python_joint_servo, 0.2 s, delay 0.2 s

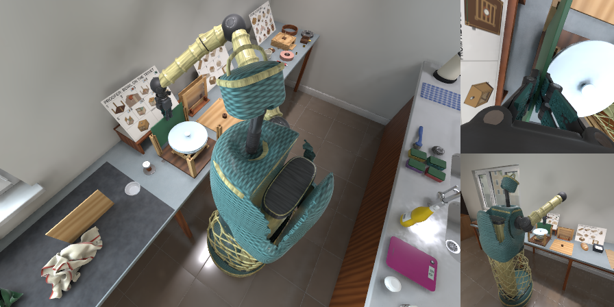R joints 126 26 42 106 -62 -56 -38, 718 -98 257, -1 0 -100, -99 -10 1, 6. Torso joints 738. Base. Camera -156 398 1237, 34 -45 -83, -78 -63 2
arm.servo_j([2.193, 0.449, 0.737, 1.850, -1.078, -0.980, -0.669])
arm.gripper.move(0.006)
torso.move(0.738)
base.move(0.000, 0.000, 0.000)

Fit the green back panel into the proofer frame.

arm.servo_j([2.135, 0.430, 0.705, 1.848, -1.129, -0.913, -0.640])
arm.gripper.move(0.000)
